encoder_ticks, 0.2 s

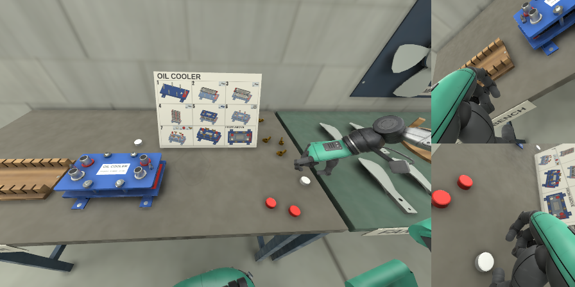R joints 84 109 -91 113 126 -60 -73, 335 -417 898, 1 1 -100, 46 89 1, 27, tips 16 18 107, 17 76 107, 7 43 74, -10 40 66, -21 39 60. L joints 57 139 -69 130 129 -32 -31, 299 466 979, 1 -1 -100, -99 17 -1, 28, tips 16 -17 107, 16 -76 107, 7 -44 74, -10 -40 66, -22 -39 60. Torso joints 240. Base. Head -15 36. Camera 140 -23 1297, 70 -21 -68, -26 -97 3
3008,3293,1012,3330,3477,1363,1213,27,16,18,107,17,76,107,7,43,74,-10,40,66,-21,39,60,2696,3629,1267,3527,3521,1689,1696,28,16,-17,107,16,-76,107,7,-44,74,-10,-40,66,-22,-39,60,240,0,0,2048,1876,2458

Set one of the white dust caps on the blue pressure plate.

3001,3290,999,3316,3479,1370,1191,27,16,18,107,17,75,107,7,43,74,-10,40,66,-21,39,60,2696,3629,1266,3527,3521,1690,1696,28,16,-18,107,16,-76,107,7,-44,74,-10,-41,66,-22,-39,60,240,0,0,2048,1877,2458
